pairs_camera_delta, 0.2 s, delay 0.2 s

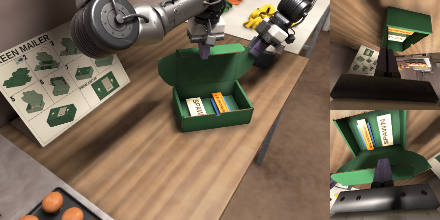R 115 -171 808, 1 73 69, -98 13 -12, 0. L 304 -201 919, -55 69 48, 18 65 -74, 2. Base. Camera 1476, -1 -73 -69

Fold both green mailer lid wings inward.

R: position x=+0 y=+11 z=+12 rotation rx=+0.1 ry=-0.1 rz=+0.0 | L: position x=+0 y=+0 z=+0 rotation rx=+0.0 ry=-0.1 rz=+0.0 grip=-2
